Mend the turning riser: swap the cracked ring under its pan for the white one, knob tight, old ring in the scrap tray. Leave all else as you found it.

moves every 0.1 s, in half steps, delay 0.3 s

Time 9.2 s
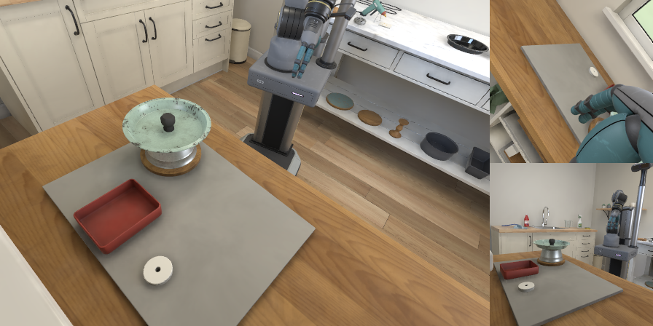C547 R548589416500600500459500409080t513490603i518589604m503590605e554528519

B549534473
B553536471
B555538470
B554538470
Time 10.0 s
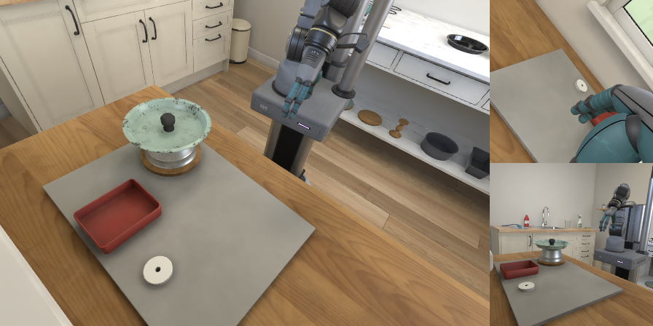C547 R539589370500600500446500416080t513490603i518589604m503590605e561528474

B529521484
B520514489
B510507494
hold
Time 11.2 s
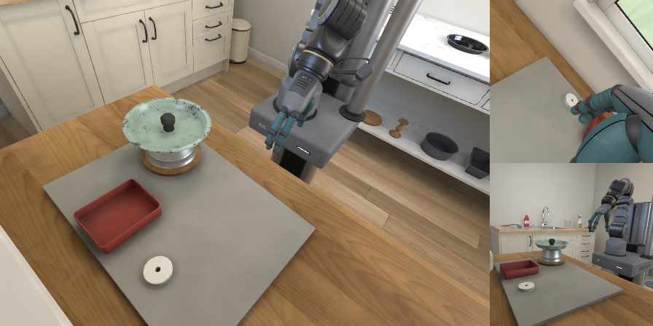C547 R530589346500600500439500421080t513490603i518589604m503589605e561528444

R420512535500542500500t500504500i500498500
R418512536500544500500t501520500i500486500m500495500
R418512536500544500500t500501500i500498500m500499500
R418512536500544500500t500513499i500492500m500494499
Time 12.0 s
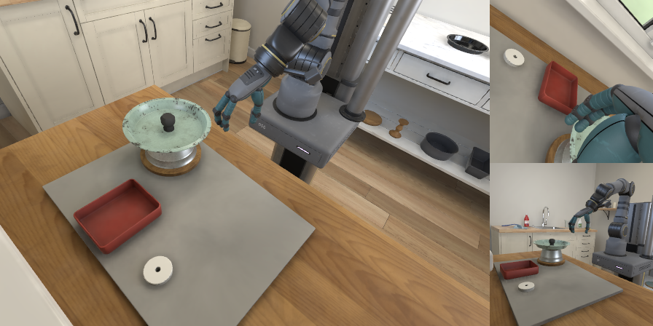C547 R507592357500600500411500454052t513509605i518572606m503575605e562528440

R418512536500544502500
R418512536500544502500
R418512536500544502500
R418512536500542500500
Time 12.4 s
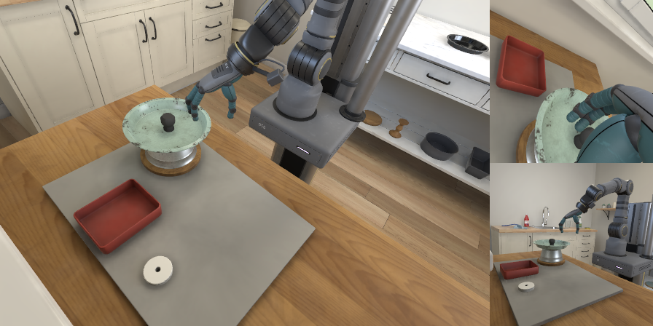C547 R493595363501600500402501480061t512502605i518576605m503576605e558527435

R420512537500542500500
R420512535500542500500
R432510529502538500500
R443508524500530500500
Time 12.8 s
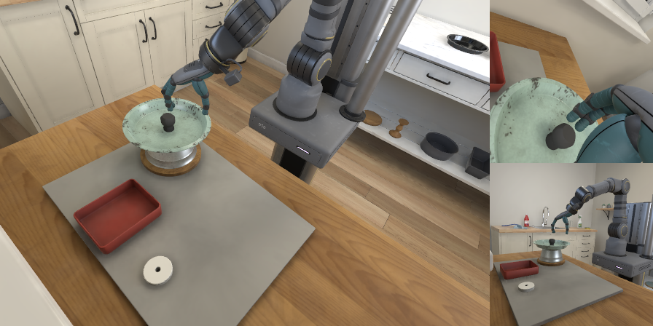C547 R477597370500600500400501510062t513502605i518577605m503576605e552527429

R466504515500518502500
R484502509
hold
hold
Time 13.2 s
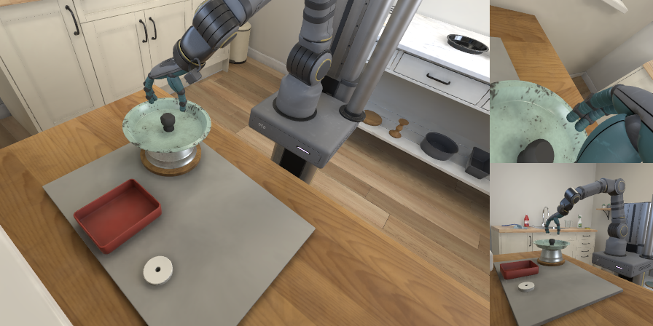C547 R465599375501600500405501531062t513502605i518577605m503576605e545529423

hold
R502524499t500502500i500497500m500497500
R504546499t500505500i500495500m500495500
R504560499i500495500m500495500
R502554499t500504500i500495500m500495500
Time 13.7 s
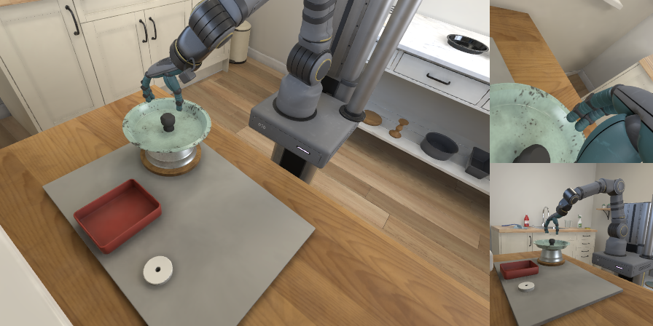C547 R464599376500600500406500533062t513502605i518577605m503576605e544529422

R500536498t500504500i500495500m500495500
Rt500504500i500495500m500495500
Rt500504500i500495500m500495500
Rt500504500i500495500m500495500
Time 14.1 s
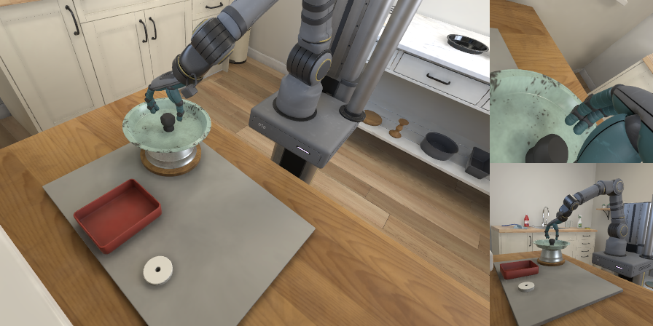C547 R465608375500600500406500533052t513506605i518571605m503571605e542530421

Rt500504500i500495500m500495500
Rt500504500i500495500m500495500
Rt500504500i500495500m500495500
Rt500504500i500495500m500495500
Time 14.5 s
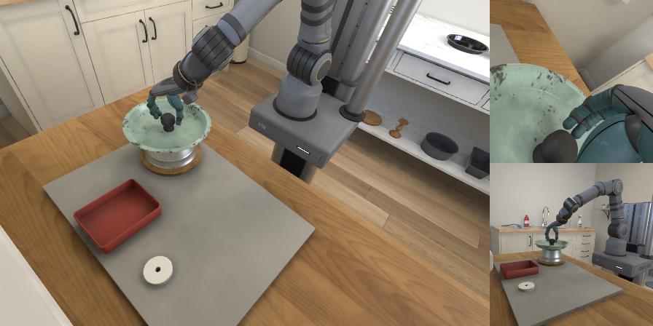C547 R465610375500600500405500533042t513510605i518566605m504565605e541530420

Rt500505500i500495500m500495500
Rt500505500i501500500m500495500
Rt500507499i500496499m500498499
Rt501519495i499488496m500494497
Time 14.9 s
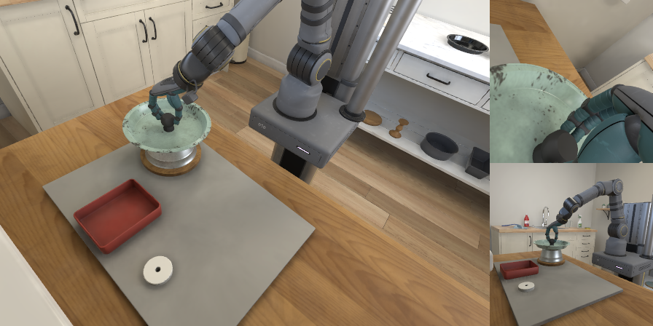C547 R465610375500600500405500533031t513515605i518559605m504559605e541530420

R500504500500498498500t503531489i499480493m500490495
R498506500500492498500t503532487i499479492m500489495
R498508501500484500500t503533487i499478492m501487495
R498510501500476500500
R500510502500470500500m501488496
R500510502500466500500
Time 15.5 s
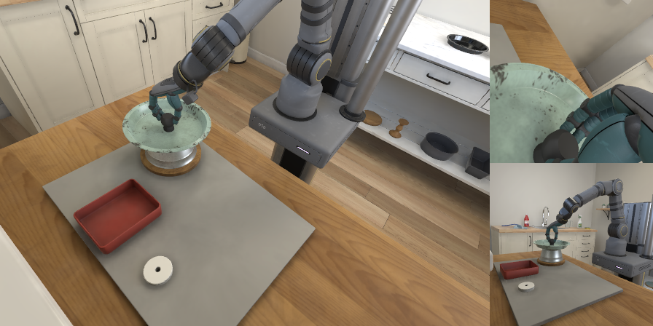C547 R465610375500600500405500531025t513519604i518557605m503557605e541530420

R498510501500466500500
R498510501502466500500
R498510500502468499500
R498510500502470499500t496532487i499477492m501491497
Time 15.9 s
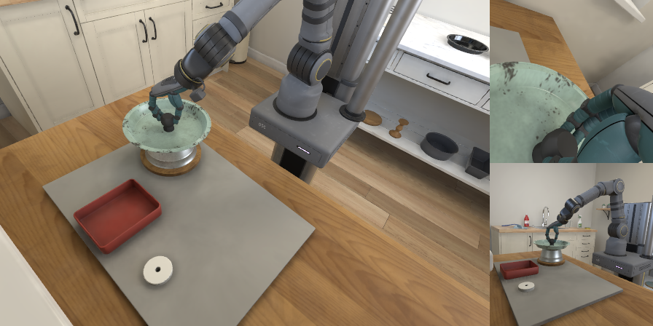C547 R465610376500600499401500516024t516519604i518557605m503555605e543529422

R498510500500478498500
Rt493532488
Rt492532487i503477491
hold
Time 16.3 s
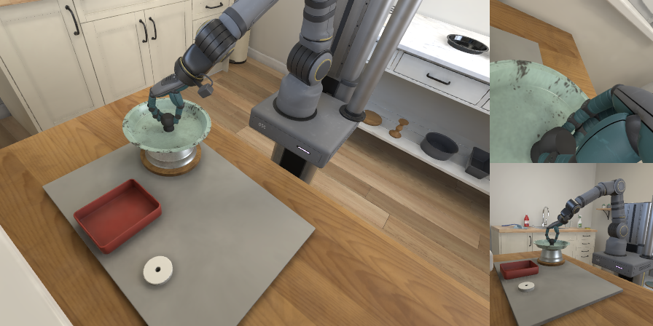C547 R465610376500600500400500497023t520519604i516557605m503554604e545529425

Rt490532487
R499508498500496500500
R498508500500488500500t491532487i494480492
R498508501500480500500
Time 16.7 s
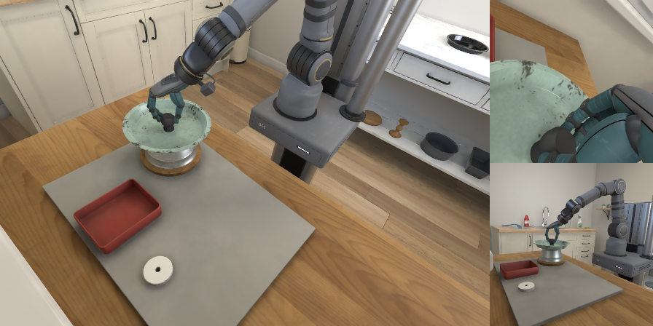C547 R465610376500600500400500493023t520519604i520557605m503554605e545528425

R498508501500482500500
Rt493531487i498478492m502489495
hold
hold
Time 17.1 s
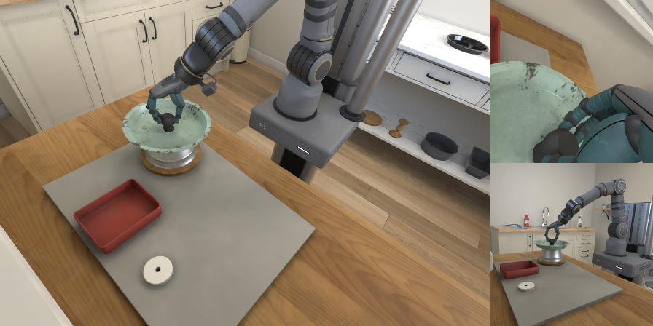C547 R465610375500600499401500489023t517519604i520556605m503555605e545528426

hold
R497508503502488499500t492531487i497479492
R498508501502480499500
R498508501502480500500
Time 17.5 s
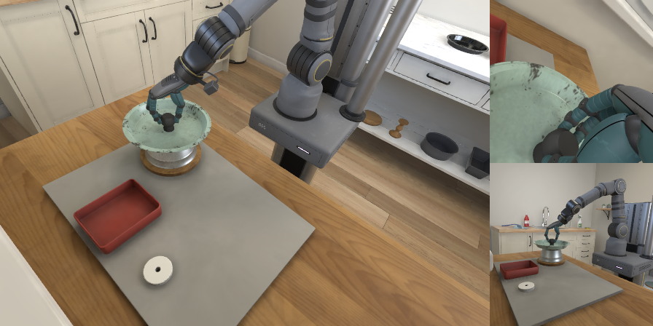C547 R465610375500600499401499484023t517519604i520556605m503555605e546528426

hold
hold
hold
hold
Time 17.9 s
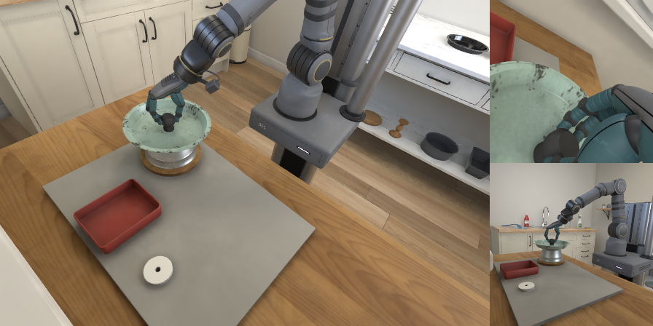C547 R465610375500600500403500478024t515519604i521556605m503556605e546528426

R496506507500488498500t503529490i495484493m500488496
R497506505500478498500t503525493i495486495m500489497
R497506505500472498500t504522494i496488496m501490497
R497506505502474499500t504521495i498488496
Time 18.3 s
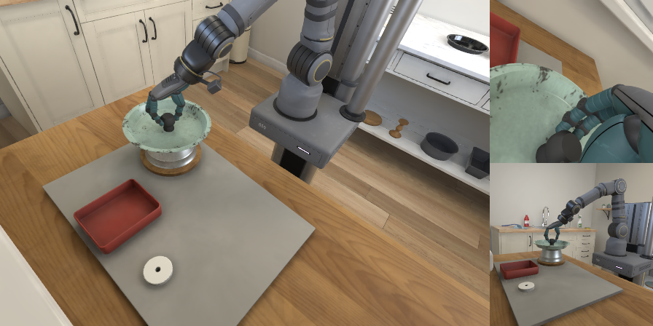C547 R465610375499600500403499474023t506519603i522554605m504558605e546528427

R497504505502474499500t504520495i498489496m501490497
R497504503502476499500t503519495m501491497
R497502503500474500500t502518496i498490497
R497502503500472500500
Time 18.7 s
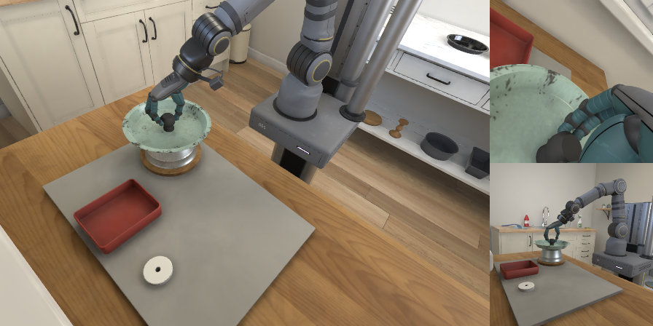C547 R465610374500600499407499462025t508518604i519555605m504557605e546528427

R498500501500470500500t502518496m501492498
R498500501500470500500t502517496
R498498501500470500500
R498498501500470500500
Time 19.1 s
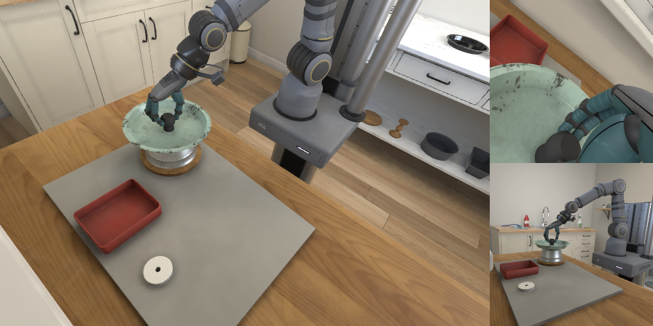C547 R465610375500600500415500447025t510518604i519555605m504557605e546528428

R498496501500470500500
R498496501500472500500
R498496501500480500500
hold
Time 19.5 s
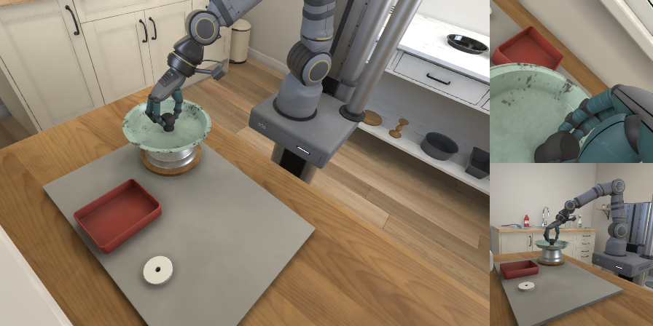C547 R465610375500600500425500434026t511518604i519556605m504557606e544528428

hold
hold
Rt501517496
Rt501513498i498492498m500494498
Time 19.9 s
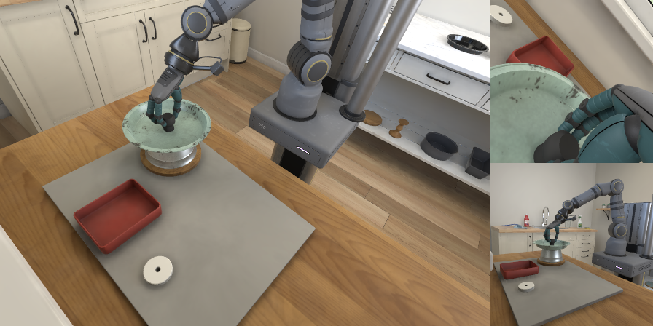C547 R465610375500600500435500424026t512518604i519556605m504557606e543529428

R497496503500504500500t500504499i499497499m500498499
R495498505500510500500t500499500i500501500m500501500
Rt500499500i500501500m500501500
R496502501500506500500t500498500i500501500m500502500
R491502494t500498500i500501500m500503500
R485502486t500495500i500506500m500507500
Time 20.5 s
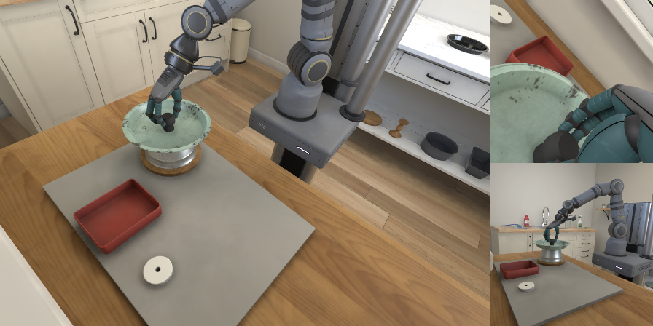C547 R465610375500600500435500424027t512517605i519557605m504558606e543529428

R474500490t500493500i499509500m500509500
R466500496
R462502497m500503499
R463500493
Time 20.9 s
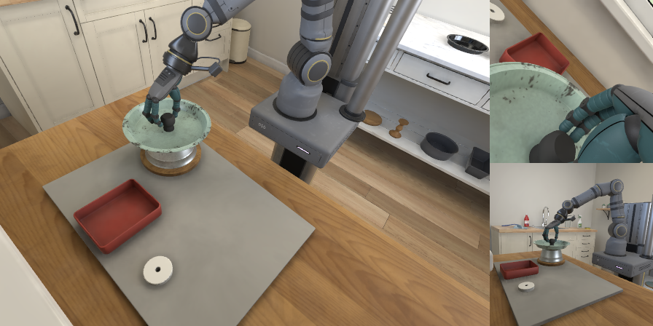C547 R464610375500600500432500427033t512513605i519559606m504560606e542529428

R472500481t500506500
R482500473t501508500
R496500466t502509500
R508500465t504510500
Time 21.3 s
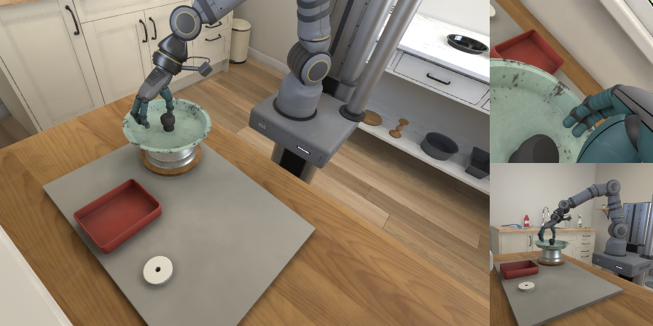C547 R459610374500600500432500427052t513502604i518567606m504568605e537530426

R522498468t507508500
R533500475t510505500
R538500486t511500501
R538502503t509494501
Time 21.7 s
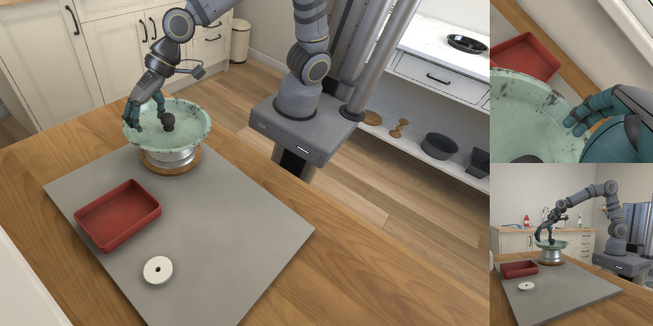C547 R456610369500600500432500427045t506509604i518568606m504568605e535531424

R529502517t506491501
R518502527t503489501
R504502534t499488501
R492502535t496489501
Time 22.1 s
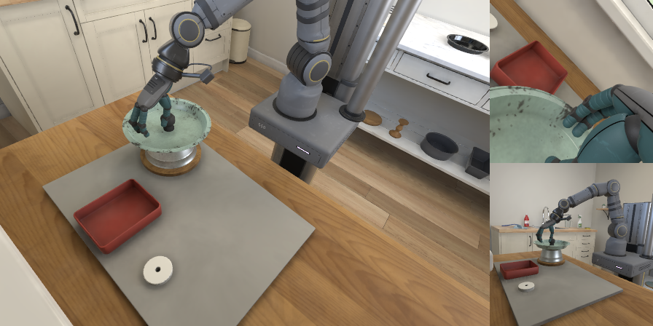C547 R461610366500600500432500427035t516520603i518568606m504568605e538530424

R478500532t494491500
R468500523t492494500
R462500512t491499500
R464500498t490504500
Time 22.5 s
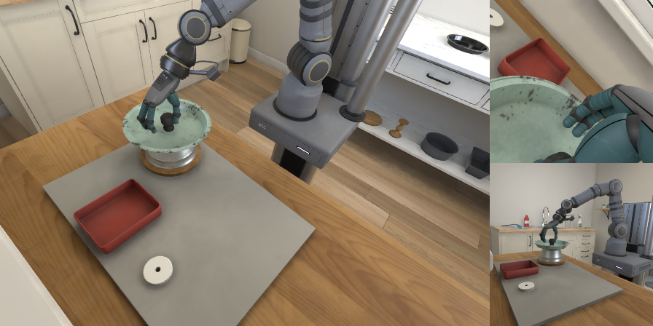C547 R464610371500600500432500427046t522509604i518568606m504568605e541529426

R471500483t492507500
R482500473t495509500
R497500469t499508500
R510498467t502508500
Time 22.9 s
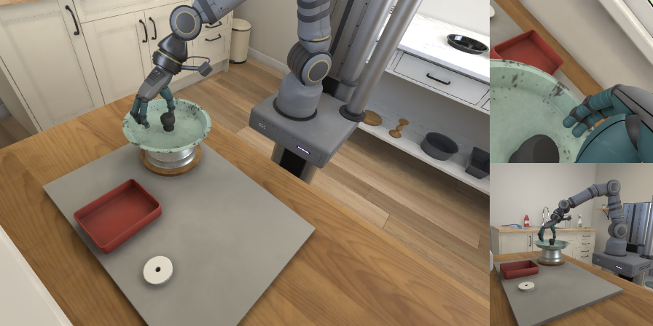C547 R458610374500600500432500427055t513500604i518568606m504568605e538530426

R521498470t505506501
R530500476t508504501
R538500488t511501501
R538502503t512495502
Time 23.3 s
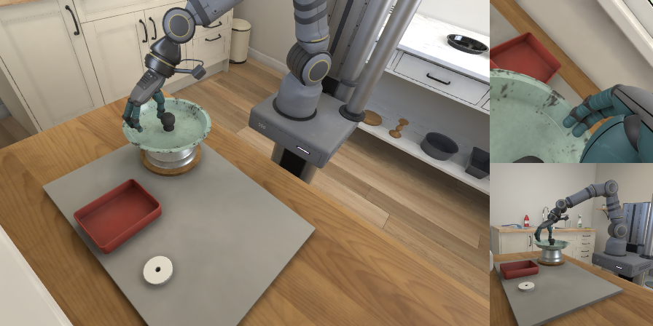C547 R456610369500600500432500427046t504509603i518568606m504568605e535531424

R531502517t510490502
R520504529t506486501
R504502536t502486501
R489500537t497487500
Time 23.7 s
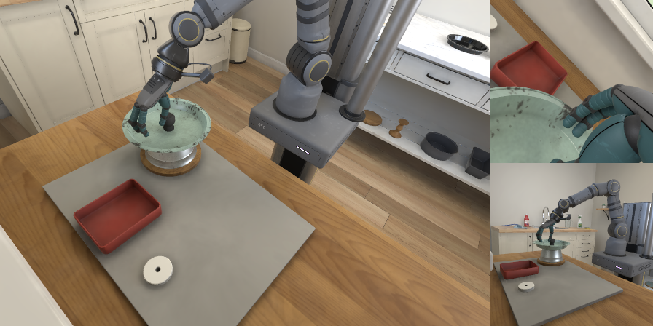C547 R461609366500600500432500426033t512521603i518568606m504568605e538530424

R478500532t495490500
R468500523t493494499
R465500510t492499500
R466500498t491504500
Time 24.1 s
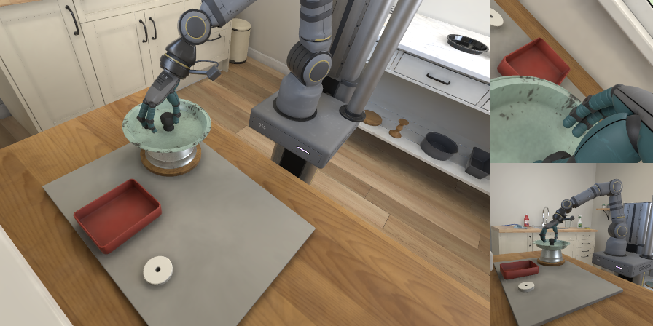C547 R464610371500600500432500427046t522508605i518568606m504568605e541529426

R471498485t491508500
R479500475t494510500
R493500468t498511500
R508500467t502511500
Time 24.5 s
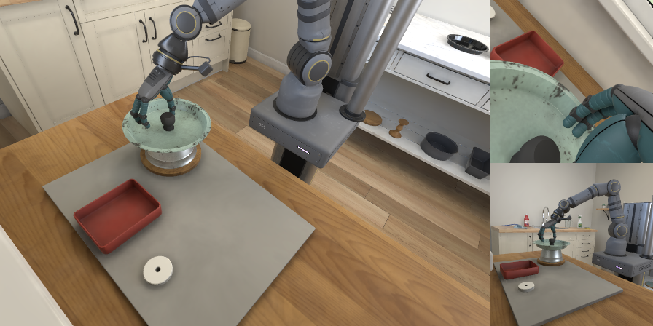C547 R459610373500600500432500427056t515499604i518568606m504568605e538530426

R521498470t506510500
R530500476t509507501
R538500488t511502501
R536502502t512496502
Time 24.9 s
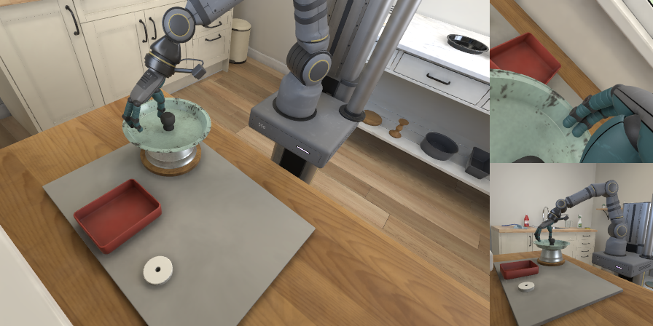C547 R456610370500600500432500427049t504506603i518568606m504568605e535531424

R531504517t510491502
R520504529t506487502
R504502536t501486501
R489500537t497487500
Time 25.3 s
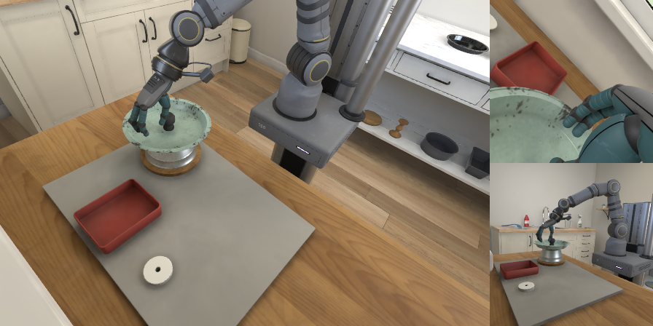C547 R461609366500600500432500426033t512522603i518568606m504568605e538530424

R476500531t495490500
R468500523t493494500
R465500510t492499500
R466500498t491504500
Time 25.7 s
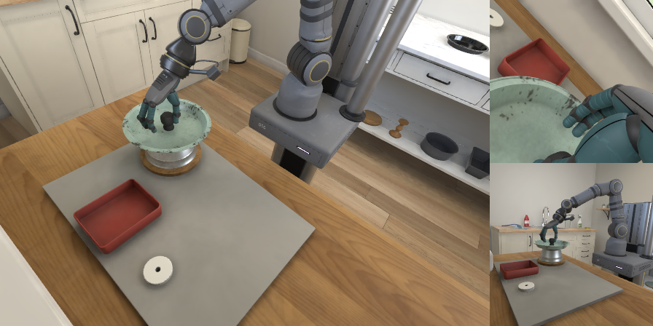C547 R464609370500600500432500427043t522511605i518568606m504568605e541529426

R471498485t491508500
R480500473t494510500
R496500466t497511500
R508500465t501510500
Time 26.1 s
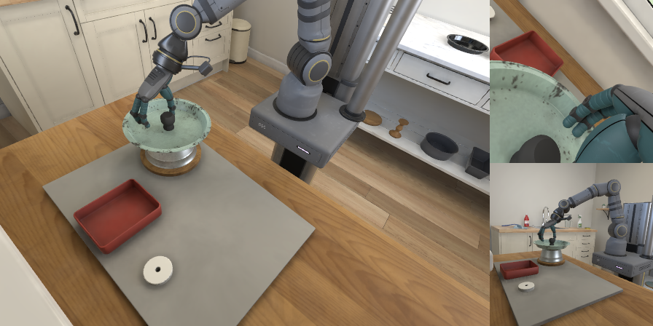C547 R459609374500600500432500427056t515499604i518568606m504568605e538530426

R521498470t505508500
R530500476t509506501
R537500490t511501501
R536502504t511496502
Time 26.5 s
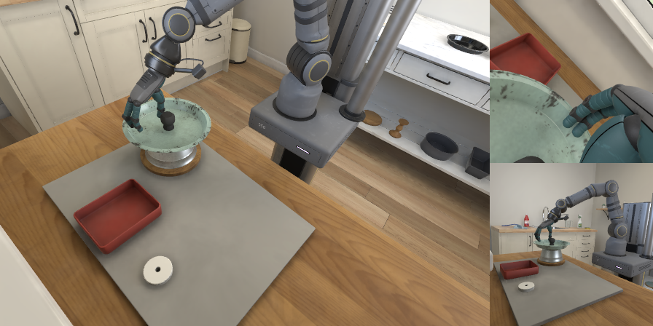C547 R456609369500600500432500427046t503509603i518568606m504568605e535531424

R528504519t509491502
R520504529t506487501
R507502539t501485501
R500500543t497486500
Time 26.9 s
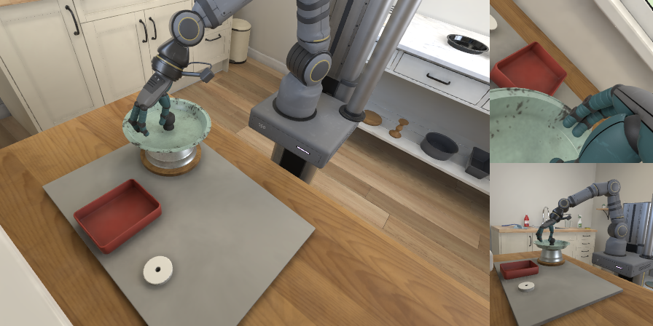C547 R461609366500600500432500426033t512522603i518568606m504568605e539530424

R501500539t494489500
R505500530t493494500
R509500516t495502500
Rt497506500
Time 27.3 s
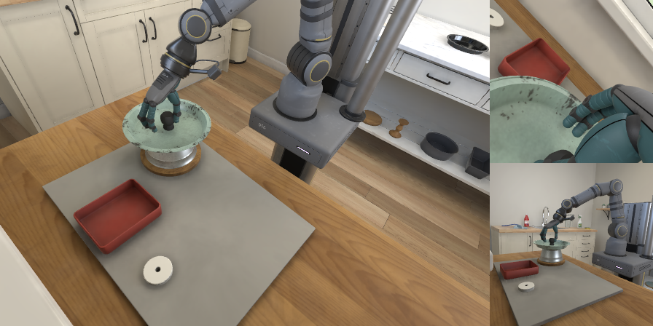C547 R464609371500600500432500427046t521509604i518568606m504568605e542529426

Rt498507500
hold
hold
R500498500t500502500i499499500m500499500
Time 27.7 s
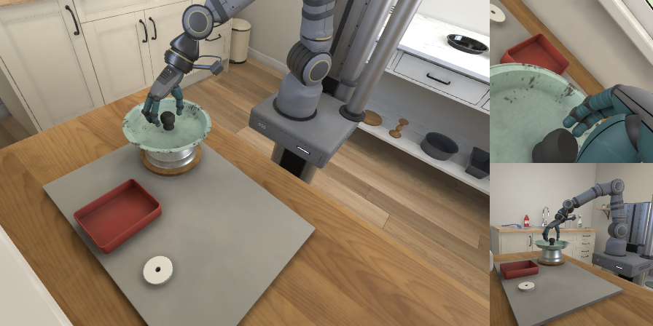C547 R465609375500600500432500427048t513506604i518568606m504568605e544528428

R502498499500504500500t500507500i499495500m500498500
R502498499500524500500t500501500i500499500m500499500
R500500498500548500500
R499498498500564500500t500498500
R499500498500570500500
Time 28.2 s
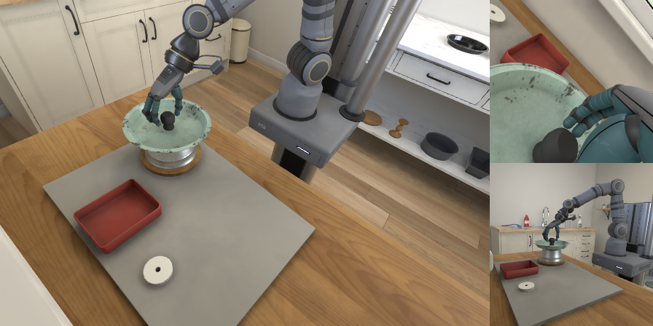C547 R465609375500600500431500427041t513512604i518566606m504567605e544528428

R497498497500574500500
R496498499500576502500
R494498499500586502500
R494498501500600502500
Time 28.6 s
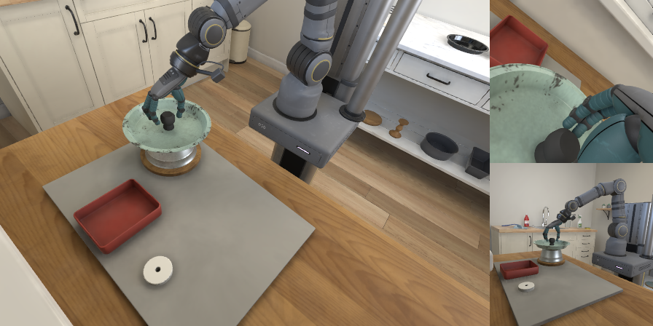C547 R466609375501600501412501453041t513512604i518566606m504566605e546528428

R494498501500612502500
R494498501500618502500
R496498501501620502500
R498500501502618500500
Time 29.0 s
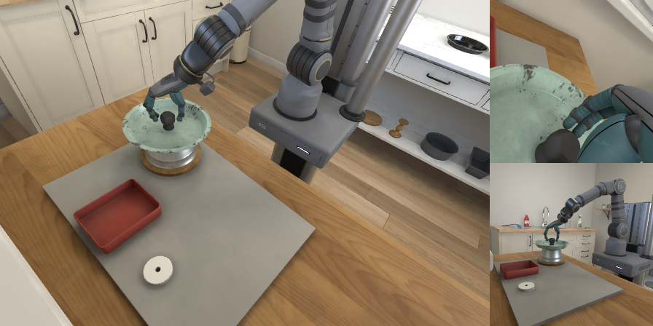C547 R465609375501600500400501502041t513512604i518566606m504566605e545529424

R500500502502594500500
R500500502500554500500
hold
R502500500500504500500
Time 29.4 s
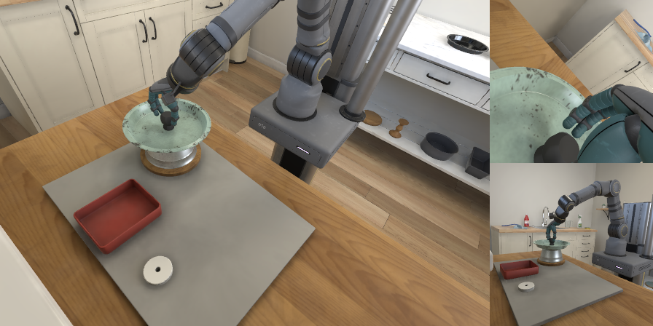C547 R464609375500600500426500567041t513512604i518566606m504566605e536534413

R500500500
Rt500501500i500499500
Rt500505500i500495500m500495500
hold
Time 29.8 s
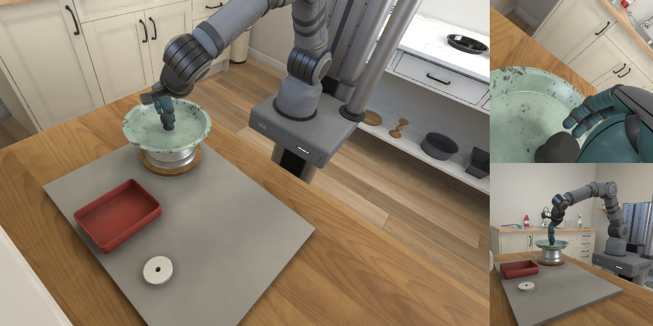C547 R464609375500600500444500583041t513512604i518566606m504566605e533536408

Rt500505500i500494500m500495500
Rt500504500i500494500m500495500
Rt500499500i500494500m500495500
Rt500499500i500494500m500498500
